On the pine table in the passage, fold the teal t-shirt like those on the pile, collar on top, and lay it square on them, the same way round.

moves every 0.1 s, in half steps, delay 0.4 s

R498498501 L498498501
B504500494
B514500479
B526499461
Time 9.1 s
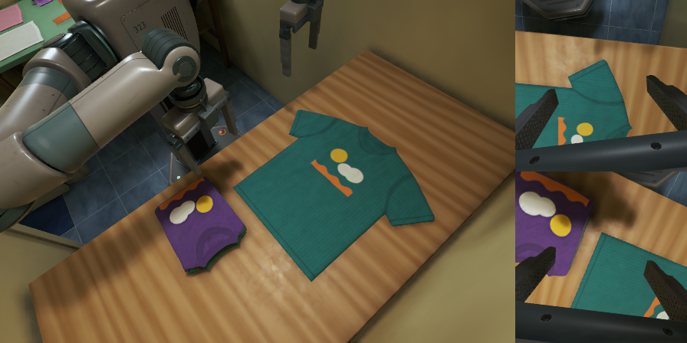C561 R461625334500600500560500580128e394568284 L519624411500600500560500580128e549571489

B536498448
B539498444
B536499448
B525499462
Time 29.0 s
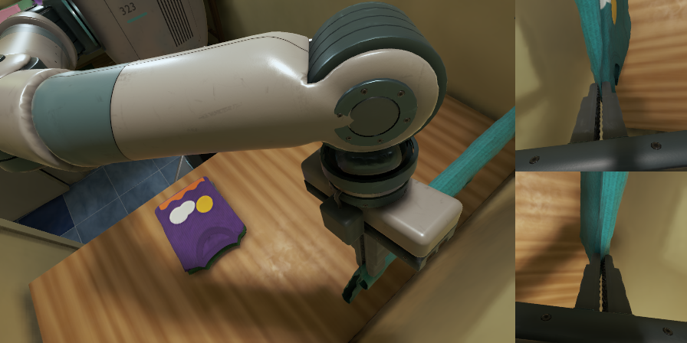C561 R531589261522594473559465427004e432540293 L615589330522594474441534573004e564548423

R467546535 L466546535
R466546535 L467546535
R466548535 L466548535
R465548538 L465546538
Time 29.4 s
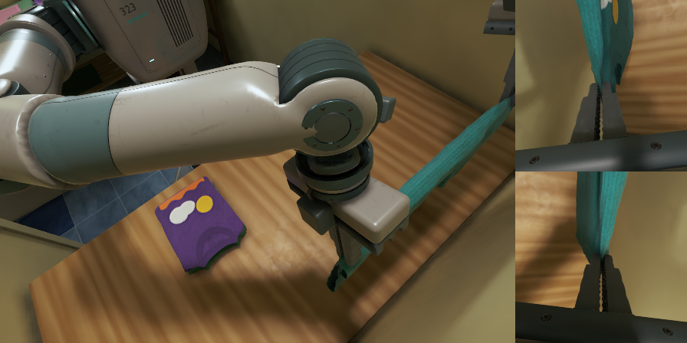C561 R526597266522594473559465428004e426543289 L610598335523594474441535573004e567551432

R463548539 L463546539
R462548542 L464548541498500501500
R462548542499500498500 L462548542
R462550542 L463548543497500499500
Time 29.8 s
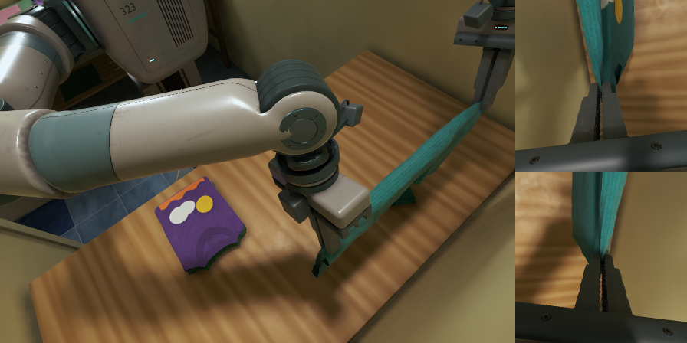C561 R521606272522594473559465428004e420545285 L605606341522594474441535573004e570556441

R461550544 L461548544
R459550545 L461548544
R459548545497500499500 L459550545
R459550545 L459550545
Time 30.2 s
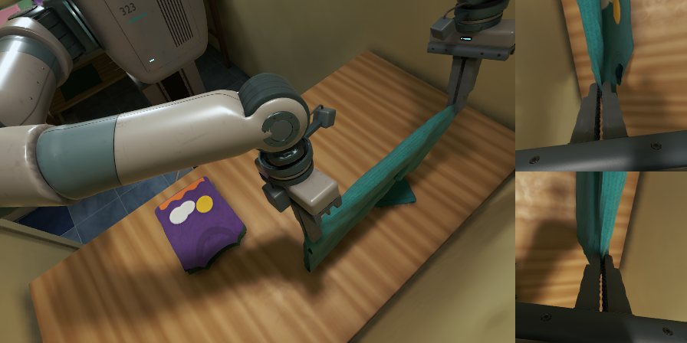C561 R515614278522594473559465428004e415548282 L599614348522594473441535572004e571560450

R459552545 L460550547499500498500
R459552545 L460550547
R460550547 L460550547
R462550546499500498500e493524494 L462550546497500499500
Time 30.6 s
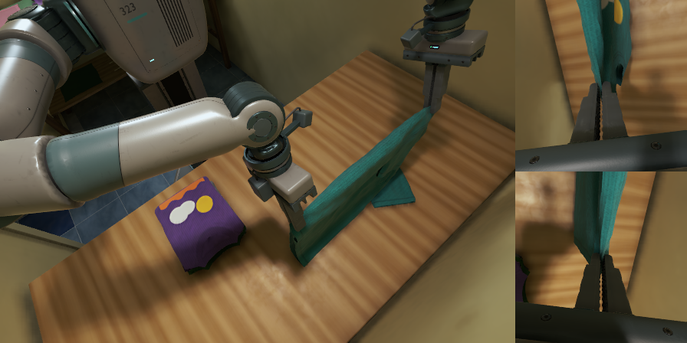C561 R509623286523593472559464428004e412552280 L593623355523593472441536572004e572565458

R461552544 L462550546e496516539
R461552544 L461550544
R461550544 L461550544
R461552544 L462550542
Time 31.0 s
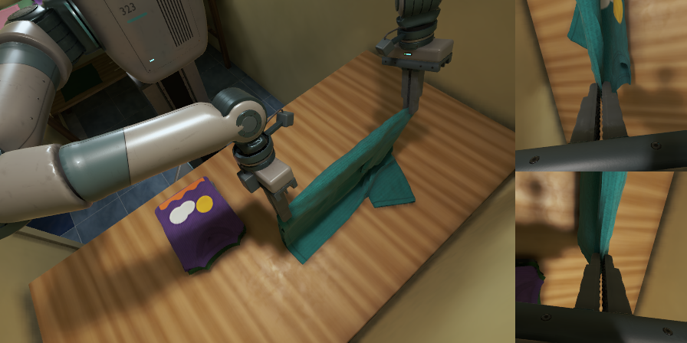C561 R502632294523593471559463428004e410556278 L587632363524593472441537572004e571569467

R462550542497500499500 L464550543
R464550541 L464550543499500498500
R464548541 L464548543
R465548540 L464546541
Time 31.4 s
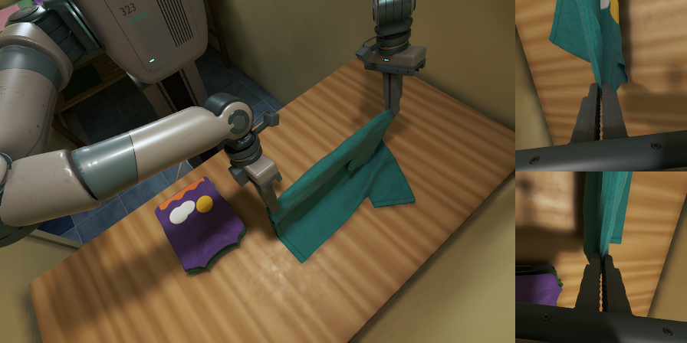C561 R496641301524593471559462428004e409561278 L580641370524592471441538571004e570572474

R465546540 L465546540
R467546539e508534503 L467544539497500499500
R466544537499500498500e508530503 L466544537
R468542536 L469542538
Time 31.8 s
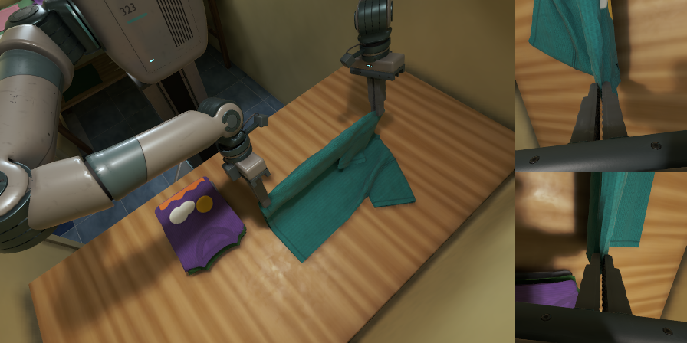C561 R490650308524592470559461429004e409567277 L575650377525592470442539571004e569575481

R468542536 L468540536
R469540534 L470538536e493510519
R471538533 L471536533499500498500
R471536533497500499500 L473536532
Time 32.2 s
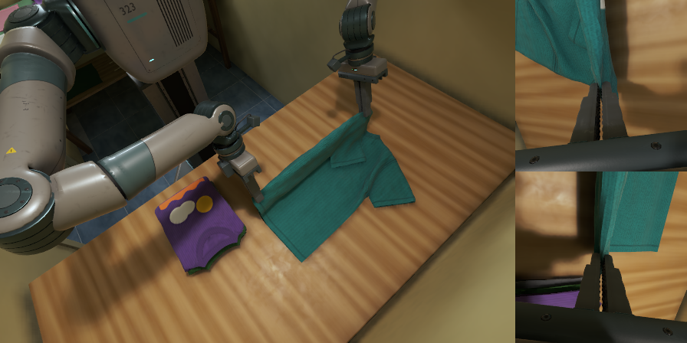C561 R485658315525592470558461429004e410572278 L569658384525592469442540571004e568579486

R473534532 L472534530
R472532530 L474530529
R475530527 L476528529
R475528527499500498500 L477526528497500499500
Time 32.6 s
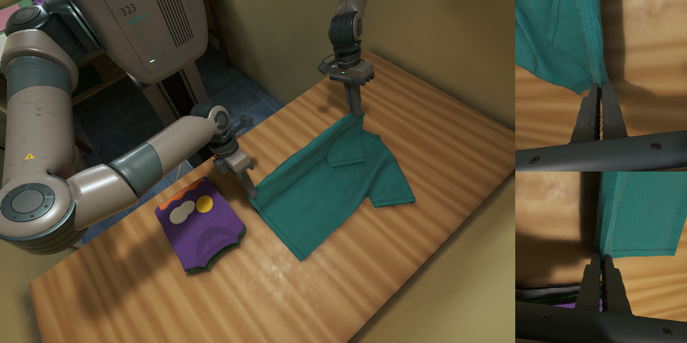C561 R480665321525592470558460429004e412578278 L564665390526592469442540571004e566581490

R477526526 L477526526
R478524525 L477524526
R479520522497500499500 L478520523499500498500
R481520522497500499500 L481518522
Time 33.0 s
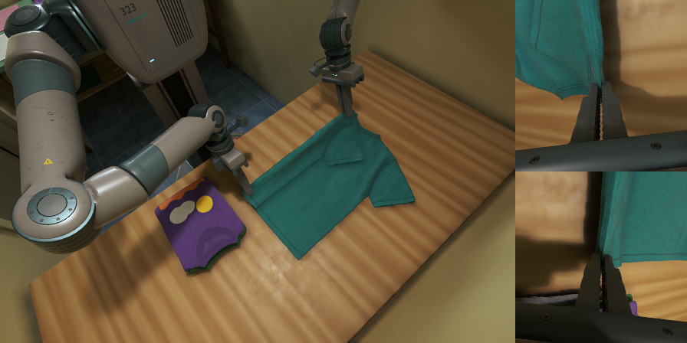C561 R476671326525591468558459430004e413585280 L560671395526591469442541571004e565583493

R482516519 L482516519
R488510512
R492504506
L496500502
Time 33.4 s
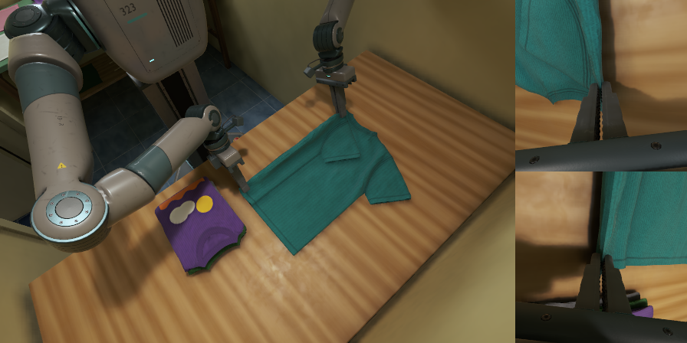C561 R472676330526591468558459430004e414590281 L557676399526591468442542570004e563585497

hold
hold
hold
hold
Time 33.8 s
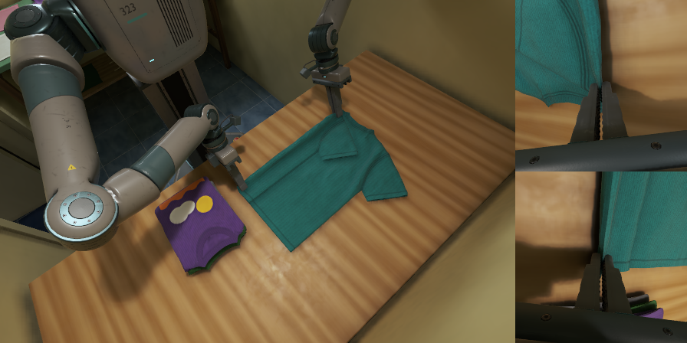C561 R470678333527591467558458430004e415593282 L555678402527591467442542570004e563586498

R498498501499500498510 L498496501499500498510
hold
hold
L497496499500500500497
hold
